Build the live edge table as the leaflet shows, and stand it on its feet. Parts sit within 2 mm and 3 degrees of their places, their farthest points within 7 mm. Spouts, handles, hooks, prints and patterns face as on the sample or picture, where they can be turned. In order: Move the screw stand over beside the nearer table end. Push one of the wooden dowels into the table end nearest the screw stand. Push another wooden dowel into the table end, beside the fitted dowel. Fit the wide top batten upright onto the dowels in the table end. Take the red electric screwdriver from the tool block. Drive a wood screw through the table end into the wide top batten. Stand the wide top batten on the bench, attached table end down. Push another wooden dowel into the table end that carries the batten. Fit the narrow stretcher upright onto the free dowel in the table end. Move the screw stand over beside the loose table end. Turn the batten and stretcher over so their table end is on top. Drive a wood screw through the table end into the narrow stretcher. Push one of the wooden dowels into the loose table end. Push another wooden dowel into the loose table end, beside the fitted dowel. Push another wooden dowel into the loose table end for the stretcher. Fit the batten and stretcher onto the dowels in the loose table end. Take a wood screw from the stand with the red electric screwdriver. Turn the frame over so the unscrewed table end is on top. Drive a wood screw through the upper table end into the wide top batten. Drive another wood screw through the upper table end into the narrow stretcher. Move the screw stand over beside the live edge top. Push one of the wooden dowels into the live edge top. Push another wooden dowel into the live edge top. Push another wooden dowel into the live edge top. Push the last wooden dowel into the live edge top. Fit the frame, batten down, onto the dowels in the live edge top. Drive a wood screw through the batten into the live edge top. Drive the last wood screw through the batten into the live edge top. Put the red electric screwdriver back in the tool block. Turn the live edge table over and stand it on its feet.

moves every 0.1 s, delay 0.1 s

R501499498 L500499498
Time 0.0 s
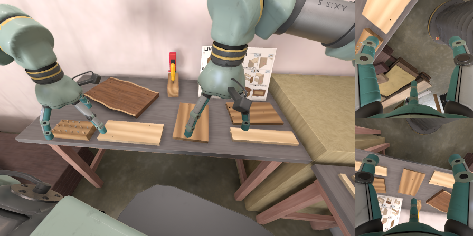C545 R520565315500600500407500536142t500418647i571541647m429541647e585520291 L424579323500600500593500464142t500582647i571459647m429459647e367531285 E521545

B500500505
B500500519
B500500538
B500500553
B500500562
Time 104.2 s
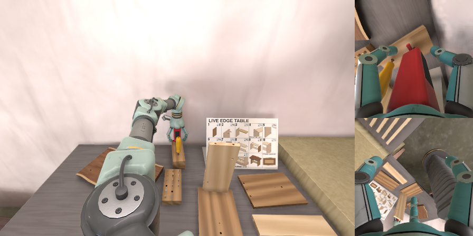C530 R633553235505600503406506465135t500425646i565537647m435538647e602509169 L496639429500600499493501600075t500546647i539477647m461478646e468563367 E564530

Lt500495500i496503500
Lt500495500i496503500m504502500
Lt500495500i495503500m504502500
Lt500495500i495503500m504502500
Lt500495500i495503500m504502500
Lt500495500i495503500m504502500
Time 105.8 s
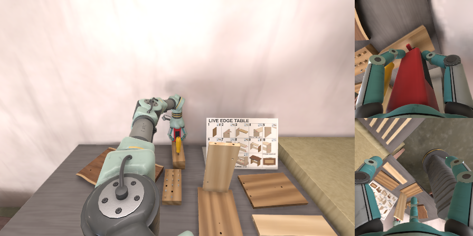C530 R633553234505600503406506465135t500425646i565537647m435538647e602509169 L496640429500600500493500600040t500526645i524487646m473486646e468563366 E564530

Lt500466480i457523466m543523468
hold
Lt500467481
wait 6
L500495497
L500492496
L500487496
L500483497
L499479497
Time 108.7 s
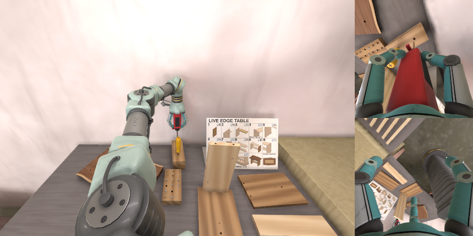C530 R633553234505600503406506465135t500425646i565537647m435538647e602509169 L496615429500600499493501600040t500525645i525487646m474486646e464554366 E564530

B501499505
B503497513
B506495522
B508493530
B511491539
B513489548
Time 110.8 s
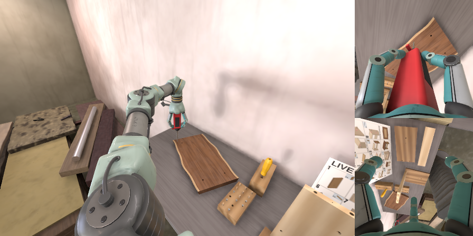C530 R633554234505600503406505465135t500425646i565537647m435538647e601509169 L496616429500600499493501600040t500525645i524486646m474485646e464554366 E564530

B515488555
Lt500469482i455521466m545521467 B513489548
B510491540
B508493531
B506495522
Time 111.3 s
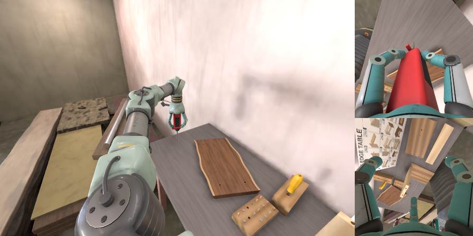C530 R632554234505600503406505465135t500425646i565537647m435538647e601509169 L496616429500600499493501600040t500525645i524486646m474485646e463554366 E564530

B504497514
hold
hold
hold
hold
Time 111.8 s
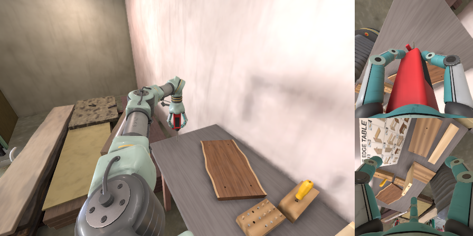C530 R633553234505600503406506465135t500425646i565537647m435538647e601509169 L496616429500600499493501600040t500525645i524486646m474485646e464554366 E564530

hold
hold
E496501
E478504
E449510
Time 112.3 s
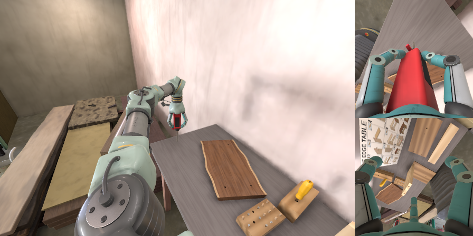C530 R633553237505600503407506463135t500425646i565537647m435538647e603509171 L492616429500600499491501600040t500525645i524486646m474485646e461554365 E563530

E415516
Lm545521466 E385522
E366525
E361527
E371525
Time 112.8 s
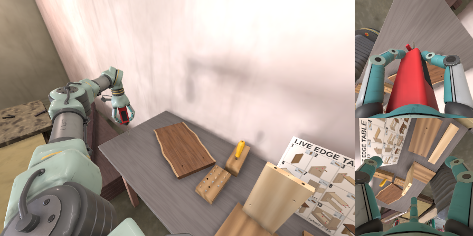C537 R605551310502600505442506419135t500425646i565537647m435538647e616506238 L382613394500600499438501578040t500525645i524486646m474485646e391551324 E530537

E395520
E429513
hold
hold
hold
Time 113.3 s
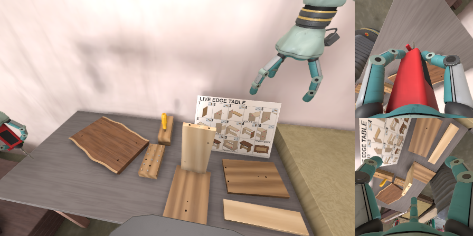C541 R566549344500600506477506403135t500425646i565537647m435538647e603505282 L328611340500600500413501549040t500525645i524486646m474485646e363550278 E508541

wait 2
Lt500470483i454520465m546521465
hold
L505497500500502500500
L511499504500506500500
L523501509500512500500
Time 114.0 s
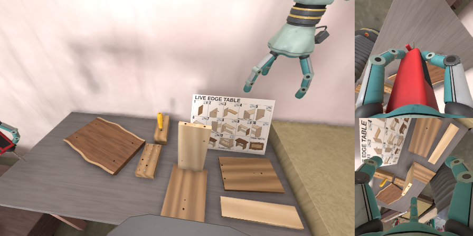C541 R565549345500600506477506403135t500425646i565537647m435538647e603505283 L329612339500600499414501551040t500525645i524486646m474485646e363550277 E508541

L534502515500519500500
L547503519501524500500
L557504521501527500500
L565504520500526500500
L569504517500524500500
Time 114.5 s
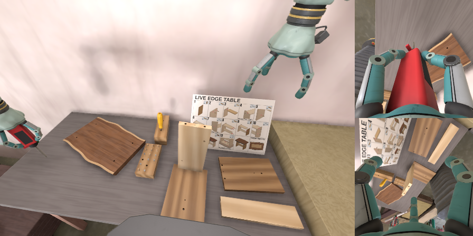C541 R565549345500600506477506403135t500425646i565537647m435538647e603505283 L350615348500600500438500579040t500525645i524486646m474485646e363550279 E508541

L570503514500522500500
L570503511500520499500
L570502510500518499500
L570502508501517499500
L571501507501516500500e517495526
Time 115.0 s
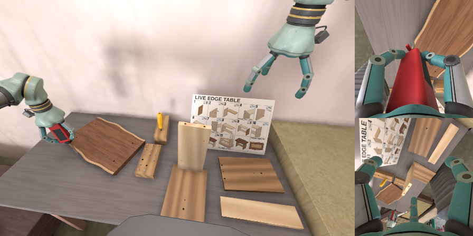C541 R565549345500600506477506403135t500425646i565537647m435538647e603505283 L385617355500600500469500595040t500525645i524486646m474485646e367550286 E508541

L571501506500515500500
L571500506500514500500
L571501505500514499500
L571501504500513499500
L571501503500513499500
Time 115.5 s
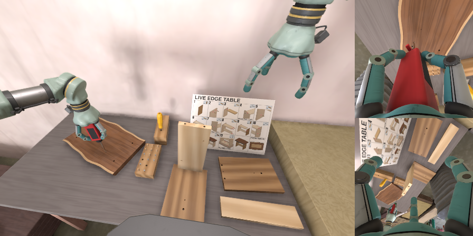C541 R565549345500600506477506403135t500425646i565537647m435538647e602505282 L418619358500600499491501600040t500525645i524486646m474485646e377548299 E508541

L571500502500512500500
L571500502500512500500
L567500502500511500500
L559500502501510500500t500471484m547520464
L546500501501507499500
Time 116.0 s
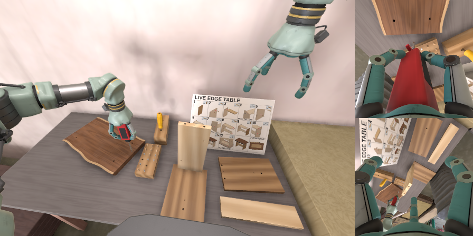C541 R565549345500600506477506403135t500425646i565537647m435538647e602504282 L445620360499600499507501600040t500525645i524486646m474485646e393549313 E508541

L532499500500505499500
L518498499500503499500
L508498499
hold
hold
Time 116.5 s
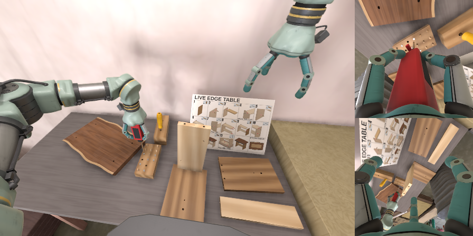C541 R565549344500600506477506403135t500425646i565537647m435538647e602504282 L454621360500600500512500599040t500525645i524486646m474485646e399550317 E508541

hold
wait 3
L498498499
hold
hold
hold
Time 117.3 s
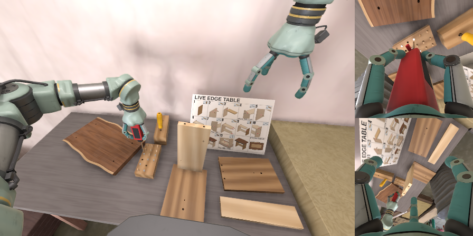C541 R565549345500600506477506403135t500425646i565537647m435538647e602504282 L454621360500600500512500599040t500525645i524486646m474485646e399550317 E508541

L500500498
L500502498
L500505498501500500500
L499507498
L499507498501500500500
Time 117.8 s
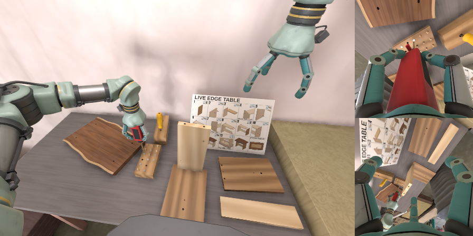C541 R565549345500600506477506403135t500425646i565537647m435538647e602504282 L453624360500600500512500599040t500525645i524486646m474485646e398551317 E508541

L499505498
L500504499
L500504499
L501503499
L500503498
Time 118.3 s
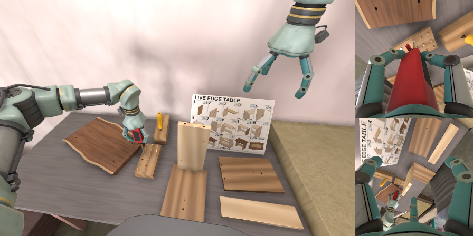C541 R565549345500600506477506403135t500425646i565537647m435538647e602505283 L453626361500600501512499599040t500525645i524486646m474485646e398553317 E508541

hold
Lt500472485i453519465
hold
hold
Li454519466m546519465
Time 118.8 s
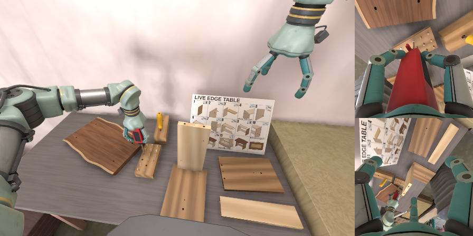C541 R565549345500600506477506403135t500425646i565537647m435538647e602505283 L453626361501600501512499599040t500525645i524486646m474485646e398553317 E508541

R500500498500500501500 L500500498
R499505497501500504500 L500497498
R497514497503500508500 L500494498
R494527496505501514500 L501489498
R492539495507502520500 L501485498m547520464
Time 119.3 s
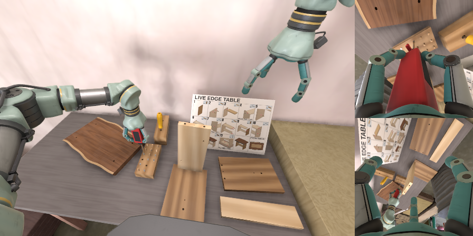C541 R563554344491599509477507403135t500425646i565537647m435538647e608510282 L453625360500600501512499599040t500525645i524486646m474485646e399552317 E508541

R489550494509502526500 L501481498
R486558493510502530500 L501479499
R483563493510502533500 L500476499
R482564493511502534500 L496475499
R481565494511502535500 L487475500
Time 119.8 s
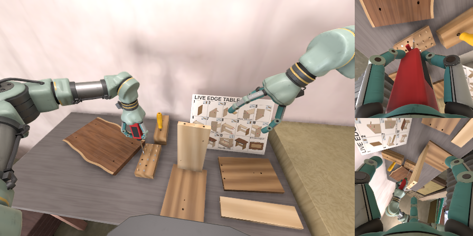C541 R554583342444579525469509405135t500425646i565537647m435538647e628543274 L452615360500600501513499599040t500525645i524486646m474485646e397547316 E508541

R481564494510502535500 L477477501
R481562494509501533500e510567474 L467481503
R482559495509501531500e502562479 L460486504
R483557496508501529500e494564484 L454490505
R484558496508501529500e485571487 L449491506
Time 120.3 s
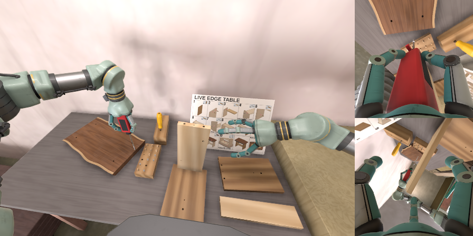C541 R546608341416543534465505406135t500425646i565537647m435538647e633574262 L438609362501600501513499599040t500525645i524486646m474485646e389543310 E508541

R484556496508500528500e476576489 L445492506500500501500
R484552496507501527500 L441492506
R487543496506501523500 L442492506
R490531496505501517500 L447492506
R494519497504501510500 L458493504
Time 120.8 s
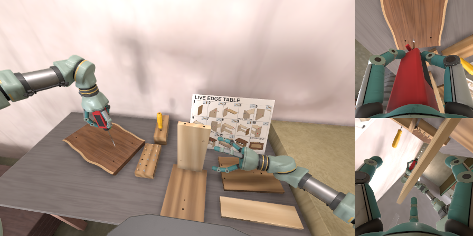C541 R539630340407503537463500407135t500425646i565537647m435538647e621605256 L410606366500600501513499599040t500525645i524486646m474485646e380542302 E508541

R497508498502500505500 L470494503
L482496501
Lt500473486m547519464
R501499498 L499497499
L501497498
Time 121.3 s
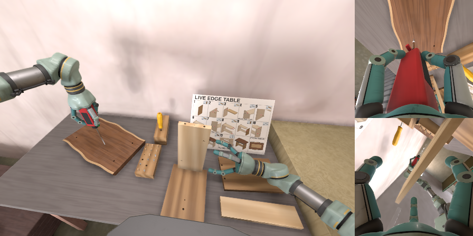C541 R539631340407500537463500407135t500425646i565537647m435538647e618609256 L404606367500600501513500599040t500525645i524486646m474485646e379542300 E508541

hold
hold
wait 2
R500499500
hold
hold
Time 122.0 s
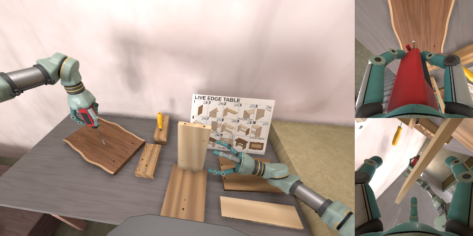C541 R539631340407500537463500407135t500425646i565537647m435538647e618609256 L404606367500600501513499599040t500525645i524486646m474485646e379542300 E508541

hold
R497498498
R493498498
R487498499
R481498501
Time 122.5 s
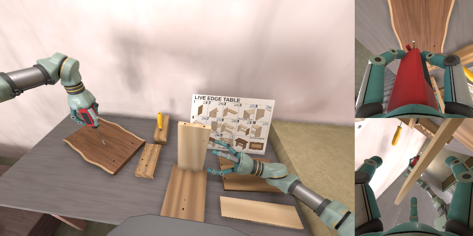C541 R535631340407500536464500407135t500425646i565537647m435538647e617610256 L404606367500600501513499599040t500525645i524486646m474485646e379542300 E508541

R474498503 Li453518466
R469498505
R468498507500501500500
R470498509
R475499509
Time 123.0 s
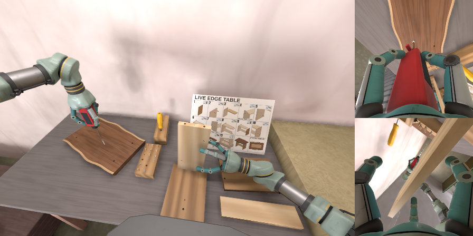C541 R521631344407500537463500407135t500425646i565537647m435538647e611613262 L404606367500600501513499599040t500525645i524486646m474485646e379542300 E508541

R481499509
R488499509
R493498508
R497499506
R498499503
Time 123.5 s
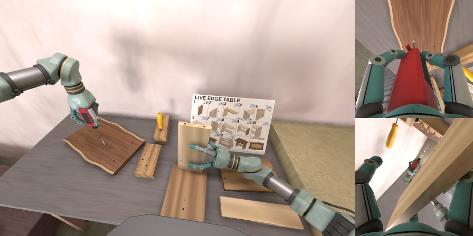C541 R516631348407500537463500407135t500425646i565538646m435538646e606614266 L404606367500600501513499599040t500525645i524486646m474485646e379542300 E508541

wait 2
Rm500499500
Lt500474487
Rm500498500
hold
R501498499t500507500i495496500m505496500
Rt500524503i493494500m508494500
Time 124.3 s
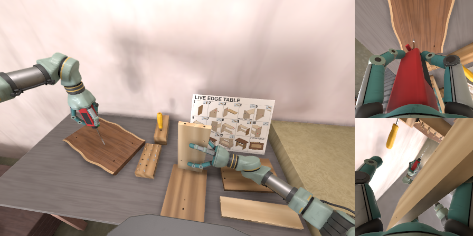C541 R516631348407500537463500407131t500429647i564538646m436538646e606614267 L404606367500600501513499599040t500525645i524486646m474485646e379542300 E508541

Rt500535504i492493500m509493501
Rt500535501i491491500m510491501
Rt500537494i493492501m508491501
Rt500538486i496493502m505492502
Rt500536480i501496503m500496502
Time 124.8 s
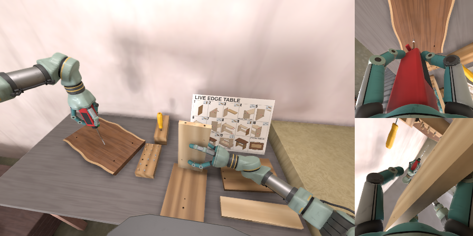C541 R516631348407500537463500407079t500487641i557531647m444531647e606614267 L404606367500600501513499599040t500525645i524486646m474485646e379542300 E508541

Rt500531475i502499503m497499503
Rt500524478i504502502m494502501
Rt500521481i507505499m491505499
Rt500518484i508505497m490504497
Ri508501496m491500496
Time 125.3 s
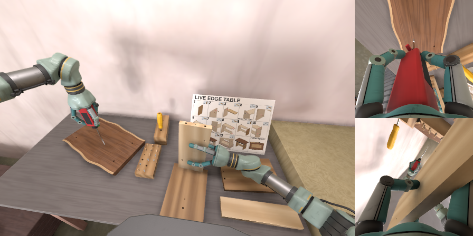C541 R516631349407500538462500407091t500507628i564541647m434541646e606614267 L404606367500600500513500599040t500525645i524486646m474485646e379542299 E508541

hold
hold
hold
hold
hold
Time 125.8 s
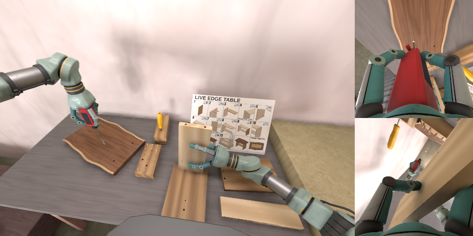C541 R516631349408500538462500408097t500509627i568542644m431542644e606614267 L404606367500600501513499599040t500525645i524486646m474485646e379542300 E508541

hold
E498505
E489523
E478545
E472558
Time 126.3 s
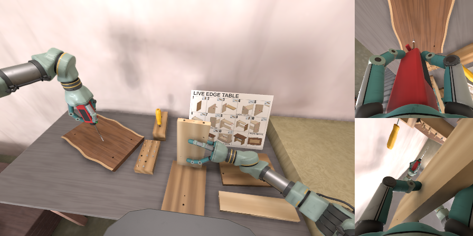C547 R510629351406500533467500406098t500509627i568543644m431542643e604612274 L397603363500600501507499600040t500525645i524486646m474485646e375539295 E505547

E476550
hold
hold
hold
Lt500475488i453517466m547518464
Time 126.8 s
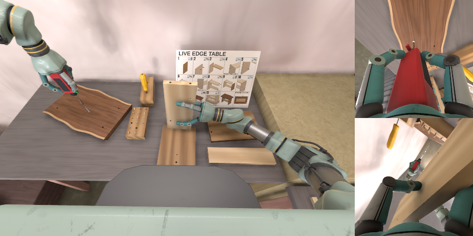C555 R502626353404500527473500404098t500509627i568543644m431543643e601609283 L388601358500600501501499600040t500525645i524486646m474485646e371537289 E501555

hold
hold
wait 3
Re494506498
Re488514493
Re484520489
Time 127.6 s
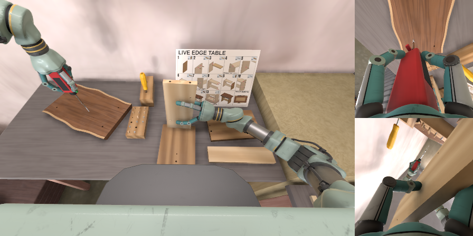C555 R502626353404500527473500404098t500509627i568543644m431543643e599611281 L388601358500600501501499600040t500525645i524486646m474485646e371537289 E501555

R501498498e482521489
Re480521489
Re477520489
Re475520490
Re473519490
